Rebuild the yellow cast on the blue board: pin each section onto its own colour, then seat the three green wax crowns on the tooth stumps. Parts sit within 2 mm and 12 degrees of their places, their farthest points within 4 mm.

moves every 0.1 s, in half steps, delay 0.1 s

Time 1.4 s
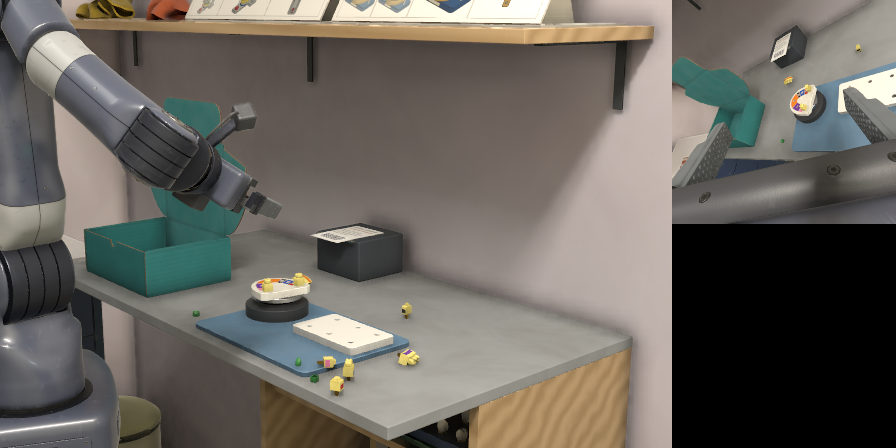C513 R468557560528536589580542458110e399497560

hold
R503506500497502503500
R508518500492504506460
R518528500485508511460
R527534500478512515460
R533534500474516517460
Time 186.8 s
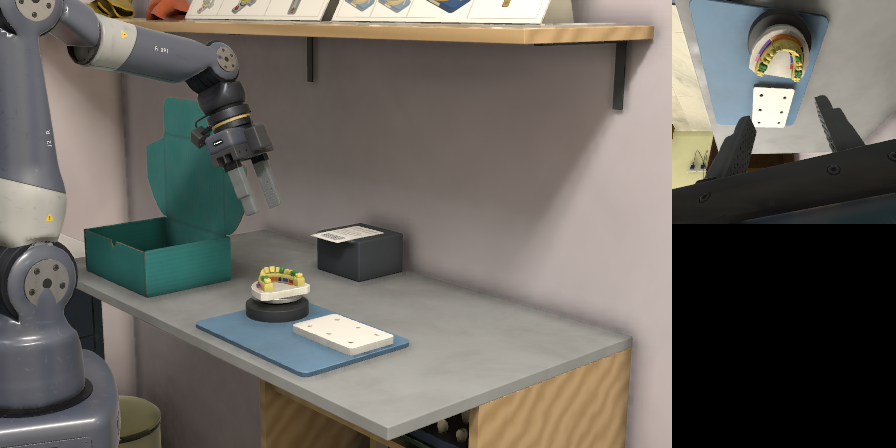C513 R473576616536591481543501590060e397497568

hold
hold
hold
hold
hold
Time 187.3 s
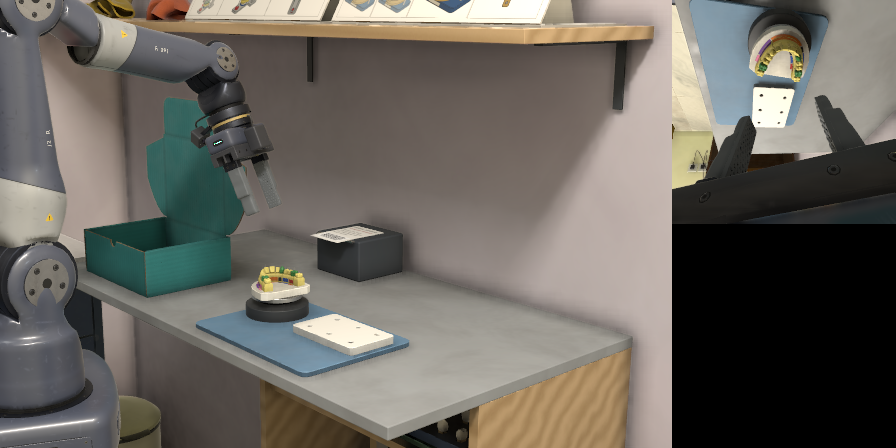C513 R473576616536591481543501590060e397497568

done
